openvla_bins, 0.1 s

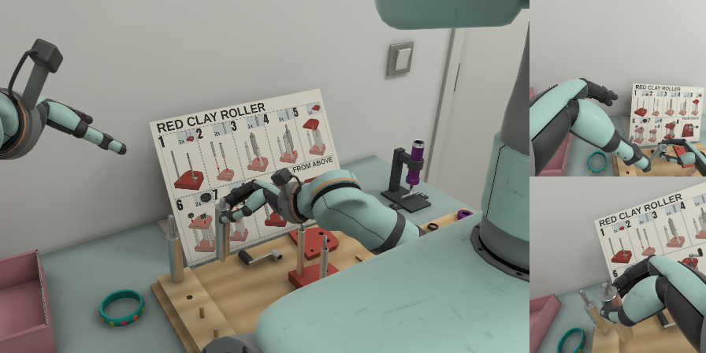R -67 58 778, -88 45 14, -10 -47 88, 19, tips 12 22 104, 17 53 105, 3 54 105. L -197 -50 556, 63 24 74, 65 36 -67, 81, tips 13 10 103, 18 -89 104, 3 -90 105. Base. Camera 614, 0 -88 -48

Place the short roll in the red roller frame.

142 117 129 128 128 128 13 128 128 128 128 128 128 128 128 128 128 128 128 128 128 128 255 128 128 128 128 128 128 128 128 128 128 128 128
